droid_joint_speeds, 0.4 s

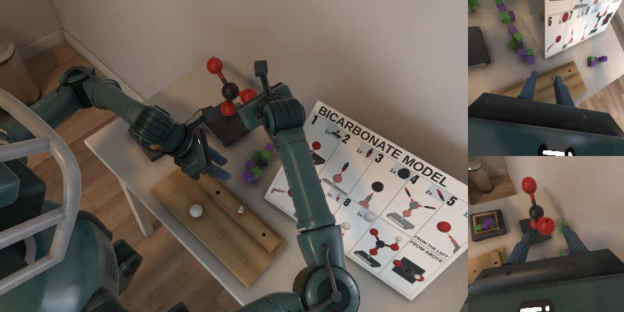R joints 95 28 -78 86 -90 54 -21, 592 14 224, 44 63 -64, 90 -30 32, 64. L joints 77 24 -66 120 -121 83 57, 436 -41 154, 46 -47 -75, -57 -81 16, 34. Torso joints 260. Base. Camera 133 -298 839, 43 32 -85, 69 -72 7

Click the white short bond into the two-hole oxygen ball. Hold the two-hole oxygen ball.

[0.00, 0.00, 0.00, 0.00, 0.00, 0.00, 0.00, 0.42, -0.04, -0.32, -0.36, -0.08, -0.35, -0.09, -0.22, 0.69, 0.000, 0.000, 0.000, 0.000]
